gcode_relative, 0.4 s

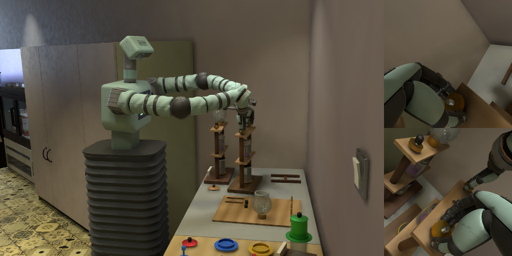R 579 -50 305, 0 0 -100, 5 100 0, 25, tips 13 20 104, 18 57 105, 4 58 105. L 605 120 303, -1 0 -100, -31 -95 0, 27, tips 13 -16 105, 18 -55 106, 3 -56 105. Base. Camera 736 -1928 697, -20 96 -20, 98 20 -3

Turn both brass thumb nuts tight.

T1 G91 G1 X0.2 Y-0.4 Z0.1 A0.0 B0.2 C-23.1 S7.1
T1 M100 (thumb) 0.3 6.8 -1.9
T1 M100 (index) -0.7 -5.2 -1.5
T1 M100 (middle) 0.0 -4.1 -0.1
T2 G91 G1 X0.0 Y-0.3 Z-0.1 A-0.3 B-0.2 C-23.1 S8.7
T2 M100 (thumb) 0.7 -12.7 -2.9
T2 M100 (index) -0.5 7.4 -3.0
T2 M100 (middle) 0.0 2.2 -1.0
